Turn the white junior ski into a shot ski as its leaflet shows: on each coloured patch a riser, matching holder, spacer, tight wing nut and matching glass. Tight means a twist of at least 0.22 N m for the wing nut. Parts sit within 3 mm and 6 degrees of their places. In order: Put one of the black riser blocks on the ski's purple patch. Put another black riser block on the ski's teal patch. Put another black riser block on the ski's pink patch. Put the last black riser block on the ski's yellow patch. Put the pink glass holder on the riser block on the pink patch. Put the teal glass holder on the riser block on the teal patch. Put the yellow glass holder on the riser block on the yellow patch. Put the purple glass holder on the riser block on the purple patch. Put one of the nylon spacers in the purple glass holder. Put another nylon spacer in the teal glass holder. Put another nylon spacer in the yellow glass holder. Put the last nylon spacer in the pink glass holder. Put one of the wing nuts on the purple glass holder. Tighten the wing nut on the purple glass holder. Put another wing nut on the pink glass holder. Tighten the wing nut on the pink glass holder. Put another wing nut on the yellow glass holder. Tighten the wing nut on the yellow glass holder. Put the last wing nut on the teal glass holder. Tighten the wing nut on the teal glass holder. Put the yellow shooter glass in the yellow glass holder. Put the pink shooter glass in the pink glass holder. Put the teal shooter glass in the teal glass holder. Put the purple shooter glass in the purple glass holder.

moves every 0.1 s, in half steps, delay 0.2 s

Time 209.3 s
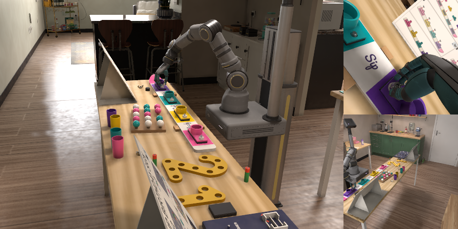C521 R489637712510599504406510467017t512524605i518553606m504555606e546557664

R496502500502632508500
R494504502502632504500m500496499
R494502504502630502500e436546360
R492498506504630502500m500495498
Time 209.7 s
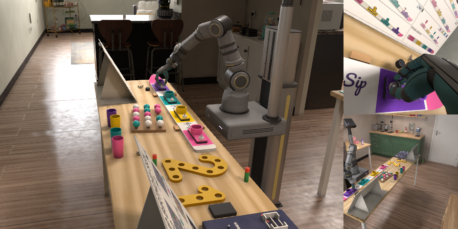C521 R489637712503600498408503540015t513526604i518553606m503555606e557551655

R494492506506626500500t501501500m500495498
R494490506506620500500
R498494506506614498500m500495498
R500496506504608498500m500494498
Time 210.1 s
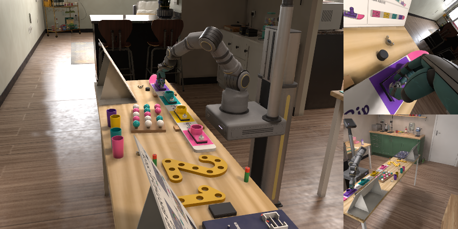C521 R488637713501600497457503590016t512524604i518553606m503555606e544562632

R502496506502600498500t505505500
R502496504502590500500
R504496504502576500500t507506500m499493498
R504496502502564500500t509507499m499493497
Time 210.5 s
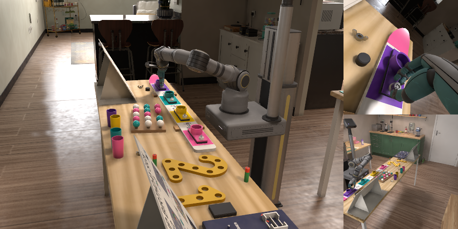C521 R487637714500600499514501599018t508522605i518553606m504555606e530584622

R504498502500548498500t511508499m499492497
Rt512509498m499492496
Rt513509498m499491496
Rt514510498
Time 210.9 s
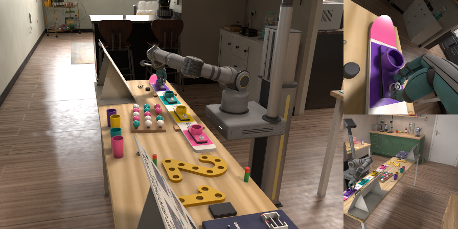C521 R487637714500600500547500589019t507522605i518553606m505555606e524592626

Rt515511498m498491496
Rt516511497m498490495
R504496500498492500500t516510497i500502500m498492495
R502494498496452500500t517510497m498492495e523470475
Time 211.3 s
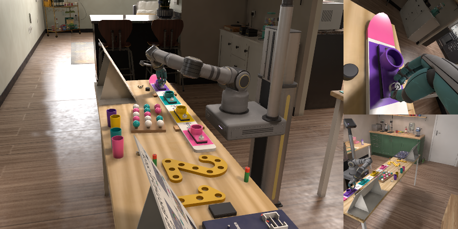C521 R487637714500600500549500587018t508523605i518553606m505555606e523593627

R502486496494418502500t517511497
R502468496496422502500m498492496
R494450500500450502500t514508497i500503500m499495497
R470442515502472500500t510507497m499496497
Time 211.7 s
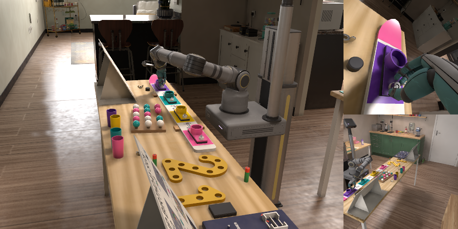C521 R488637714500600497523503597018t514523605i518554606m503554605e526589624

R441446528504474500500
R415466541502468498500t496498500m501503501
R401484547504462500500t490493502m501506503
R393498551504460500500t489492502e464510579
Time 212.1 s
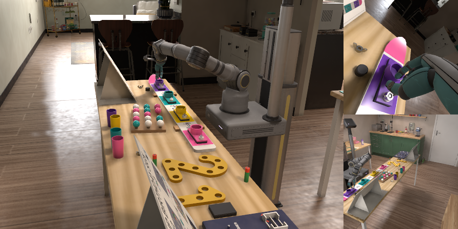C521 R482628716500600498502502600011t525530602i518557606m502550602e530581625

R393510549504460502500m501504502e466518579
R403524545502462502500t496497501e468524575
R421538536502466502500
R447546526502472502500
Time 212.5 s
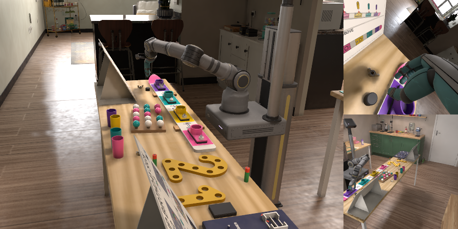C521 R466628725501600501481500598022t514522604i518557606m503557605e524582638

R470546513502480502500
R488534506
R496518502500494502500
hold
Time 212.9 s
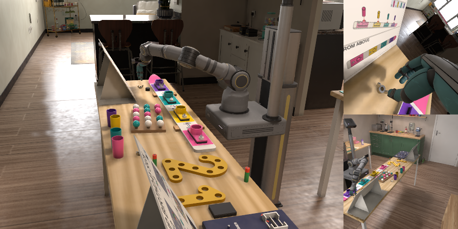C521 R457635729501600502466499594023t513521605i518557606m503557606e521585646

hold
hold
R500514500
R502530500
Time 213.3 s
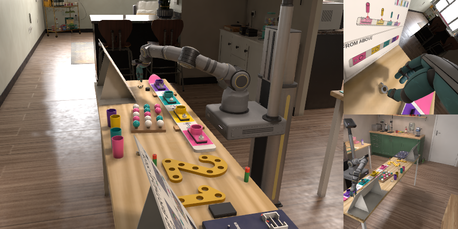C521 R457636729500600502464498593023t513521605i518557606m503557606e521585646

R502544500500502500500
R502548500
R500542500
R500534500t500504500i500496500m500496500
